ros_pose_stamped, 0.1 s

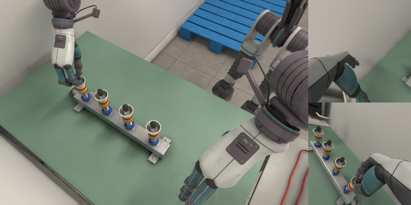R 786 -306 191, 0 -2 -100, 78 63 -1, 23, tips 22 36 153, 33 80 154, 9 79 154. L 729 242 323, 0 0 -100, -100 0 0, 119, tips 21 13 152, 30 -130 154, 6 -130 154. Base. Camera 900 271 794, -35 -43 -83, -77 64 -2
right_pose: {position: {x: 0.7856, y: -0.3060, z: 0.1909}, orientation: {x: 0.432, y: 0.902, z: -0.007, w: 0.005}}
right_gripper: {position: 0.0227}
right_thumb: {thumb_x: 0.0216, thumb_y: 0.0362, thumb_z: 0.1533}
right_index: {index_x: 0.0334, index_y: 0.0795, index_z: 0.1545}
right_middle: {middle_x: 0.0090, middle_y: 0.0791, middle_z: 0.1542}
left_pose: {position: {x: 0.7292, y: 0.2421, z: 0.3228}, orientation: {x: -0.707, y: 0.707, z: 0.000, w: 0.000}}
left_gripper: {position: 0.1190}
left_thumb: {thumb_x: 0.0214, thumb_y: 0.0135, thumb_z: 0.1519}
left_index: {index_x: 0.0300, index_y: -0.1296, index_z: 0.1536}
left_middle: {middle_x: 0.0058, middle_y: -0.1301, middle_z: 0.1545}
base: {forward: 0.0000, left: 0.0000, turn_left: 0.000}

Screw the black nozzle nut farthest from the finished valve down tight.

right_pose: {position: {x: 0.7856, y: -0.3058, z: 0.1899}, orientation: {x: 0.331, y: 0.943, z: -0.002, w: 0.001}}
right_gripper: {position: 0.0229}
right_thumb: {thumb_x: 0.0218, thumb_y: 0.0357, thumb_z: 0.1532}
right_index: {index_x: 0.0334, index_y: 0.0796, index_z: 0.1545}
right_middle: {middle_x: 0.0090, middle_y: 0.0788, middle_z: 0.1541}
left_pose: {position: {x: 0.7294, y: 0.2419, z: 0.3226}, orientation: {x: -0.707, y: 0.707, z: 0.000, w: 0.000}}
base: {forward: 0.0001, left: 0.0000, turn_left: 0.000}
